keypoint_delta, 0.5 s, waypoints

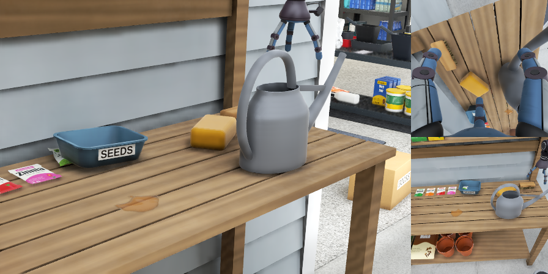R 263 320 1920, 0 100 0, 2 0 -100, 142, tips 0 -82 147, 71 41 147, -71 41 147. Camera 571, 1 29 96, 100 -4 0

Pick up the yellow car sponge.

R426500453517502496481498497
